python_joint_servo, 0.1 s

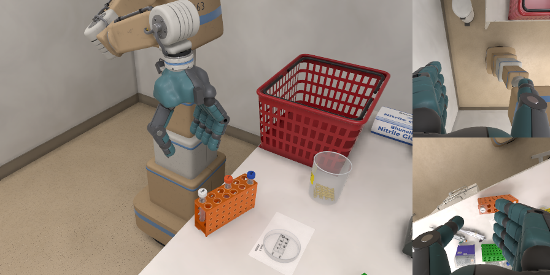R joints 32 69 67 65 -107 -76, 497 -644 1170, 8 3 -100, 42 90 7, 66, tips 0 -52 181, 43 39 184, 14 39 184, -14 39 184, -43 39 184. L joints 26 133 127 -41 87 -57, 281 336 1388, 0 1 -100, 0 -100 -1, 156, tips 0 97 180, 43 -93 183, 14 -93 183, -14 -93 183, -43 -93 183. Torso joints 666. Camera 882 -1159 1617, -45 69 -57, 83 56 2
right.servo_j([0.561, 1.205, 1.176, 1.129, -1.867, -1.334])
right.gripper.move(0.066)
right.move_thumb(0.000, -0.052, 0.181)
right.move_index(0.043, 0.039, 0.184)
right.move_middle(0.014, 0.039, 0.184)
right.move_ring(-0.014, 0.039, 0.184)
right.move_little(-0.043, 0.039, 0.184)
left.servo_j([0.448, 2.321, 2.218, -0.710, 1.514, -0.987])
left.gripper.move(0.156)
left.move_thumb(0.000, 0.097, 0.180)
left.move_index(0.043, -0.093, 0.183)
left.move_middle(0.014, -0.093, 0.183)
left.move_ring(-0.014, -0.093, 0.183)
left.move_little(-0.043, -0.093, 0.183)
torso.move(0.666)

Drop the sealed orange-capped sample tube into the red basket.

right.servo_j([0.572, 1.115, 1.215, 1.087, -1.819, -1.201])
right.gripper.move(0.051)
right.move_thumb(0.000, -0.040, 0.181)
right.move_index(0.043, 0.035, 0.184)
right.move_middle(0.014, 0.035, 0.184)
right.move_ring(-0.014, 0.035, 0.184)
right.move_little(-0.043, 0.035, 0.184)
left.servo_j([0.448, 2.320, 2.218, -0.710, 1.514, -0.986])
